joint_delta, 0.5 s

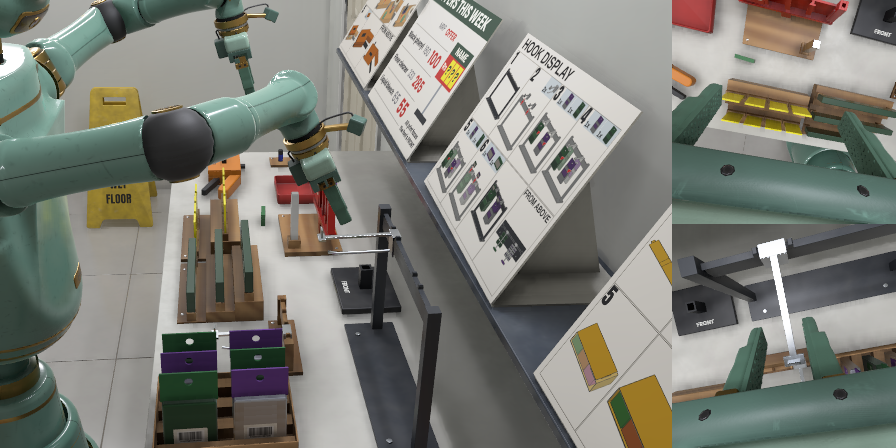R joints 113 21 -103 86 -123 87 -139, 596 -86 296, 44 0 -90, 1 -100 1, 35. L joints 121 72 -94 104 134 -116 71, 467 402 363, 26 0 -97, 0 -100 0, 110. Torso joints 361. Base. Camera 398 -1288 856, 14 89 -43, 99 -14 4

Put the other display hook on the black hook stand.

R525553491697457530637500
